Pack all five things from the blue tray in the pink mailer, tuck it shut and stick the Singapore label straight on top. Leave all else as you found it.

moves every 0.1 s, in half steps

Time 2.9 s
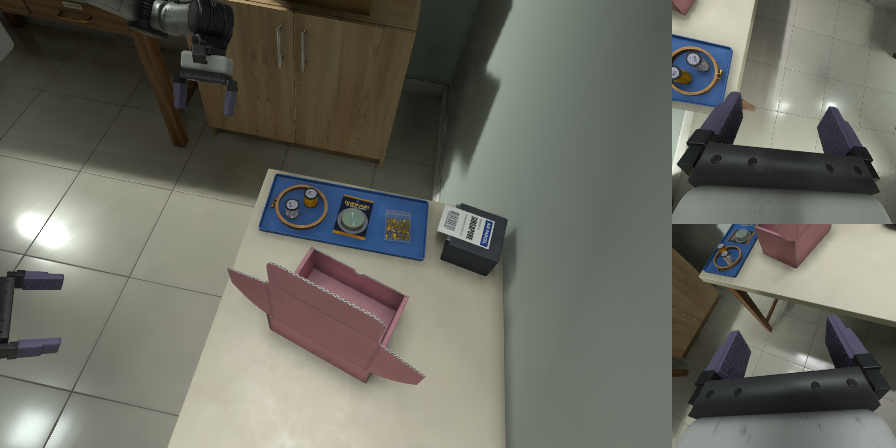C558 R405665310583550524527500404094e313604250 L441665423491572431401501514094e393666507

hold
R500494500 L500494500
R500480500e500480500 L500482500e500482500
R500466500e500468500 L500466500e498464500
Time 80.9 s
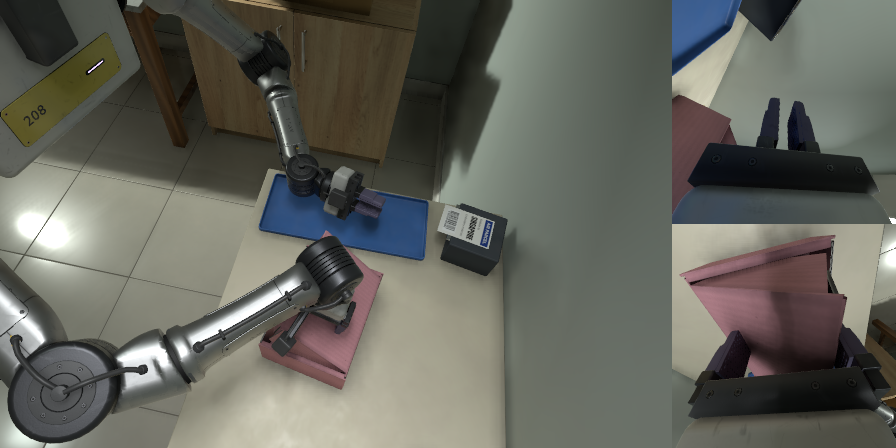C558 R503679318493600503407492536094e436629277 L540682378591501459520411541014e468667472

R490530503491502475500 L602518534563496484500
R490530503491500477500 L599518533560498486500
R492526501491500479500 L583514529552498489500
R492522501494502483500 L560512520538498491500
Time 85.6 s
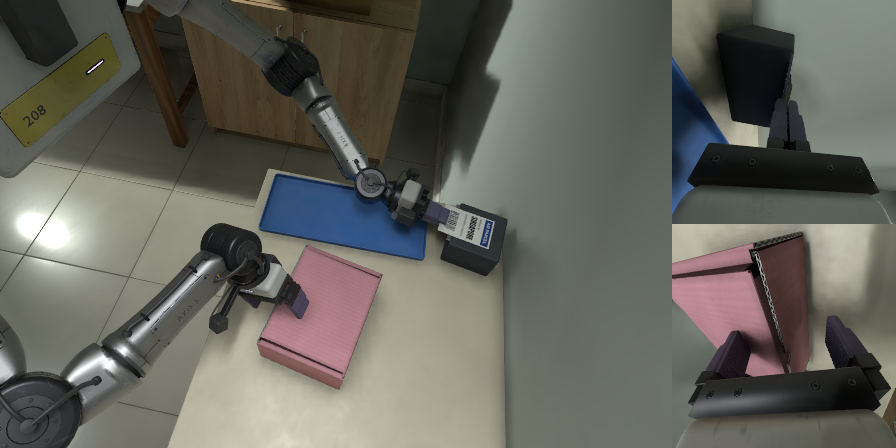C558 R488694327540590484416543533094e420642270 L575693379592508463507400497000e485659456

hold
hold
R498518500
R498522500
R498524500
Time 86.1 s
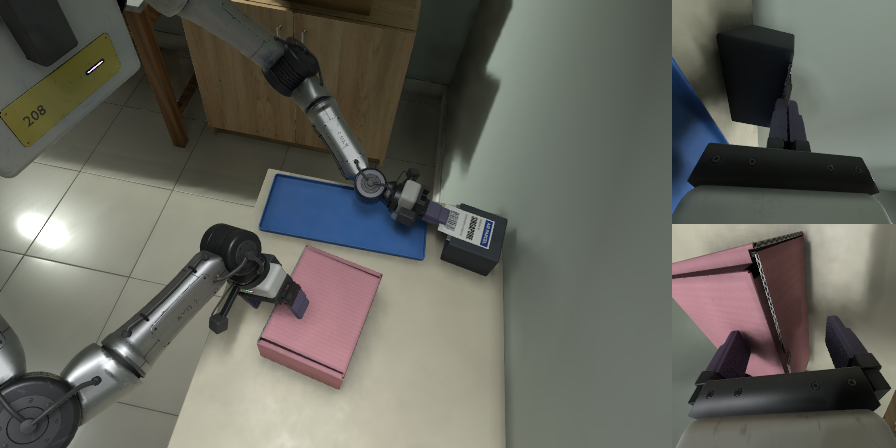C558 R488694327541590484416544533094e419642270 L575693379593508463507400497000e485659456

R498526500
R498528502
hold
hold
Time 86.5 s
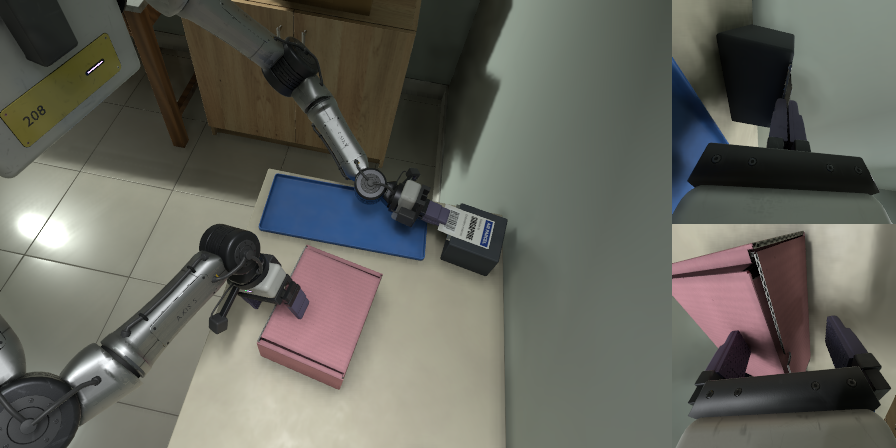C558 R488694327542589483417545533094e419642270 L575693379592508463507400497000e485659456

R496500501505500511460 L496484503
R496474501505500511460 L489460507
R498446500503498508460 L472440512
R502430498502494502460 L460438511500504502500
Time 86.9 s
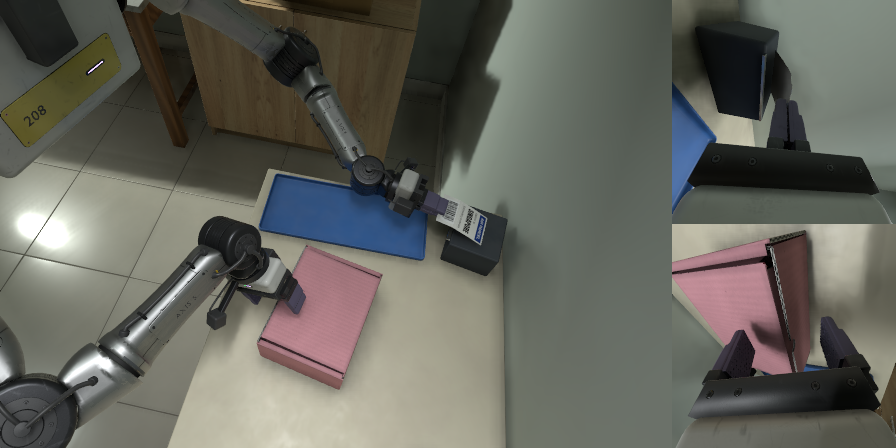C558 R487687327539591485415542532078e420640269 L571684381592509463508400497000e485658462

R516438488501482494460 L452450494500516500500
R525458481502466486460 L449470475500528500500e505476541
R527474475502456482460 L448488463500536500500e504480529
R529482476503454480460 L453494459500540500500e502488518
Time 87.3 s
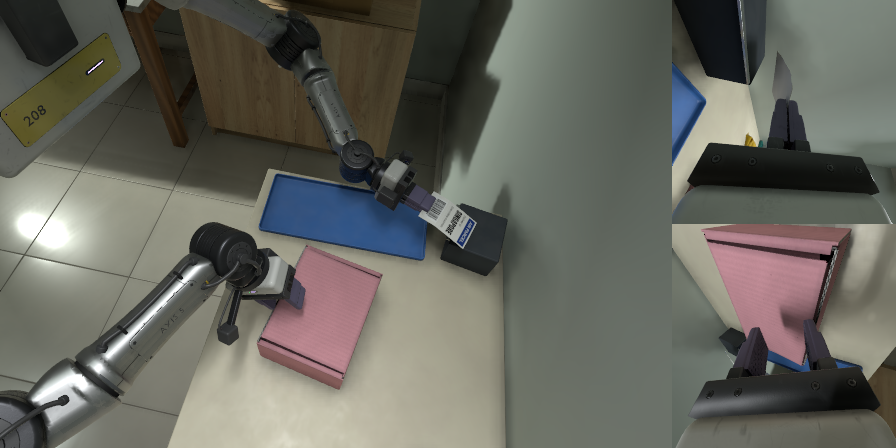C558 R491679324549587495414549515046e418633262 L562678377585509447508400495000e486653470

R532486474503454480460 L455496458500540500500
R529488476503454480463 L453496459500540500500
R527486475503454478500 L453498459502540500500
R527488475503452478500 L453498459500540500500
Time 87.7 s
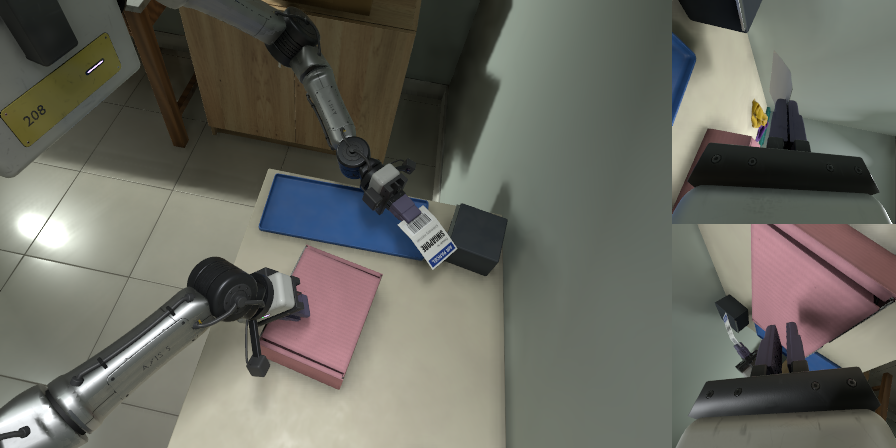C558 R499675318560578518424563484006e411628256 L551677367563510423506400492000e485652473

R527488477503452480500 L453496459500540500500
R525486477503456480500 L451498459500540500500
R521488481500464482500 L453496461500538500500
R514492486500474488500e507468493 L450500463500538500500
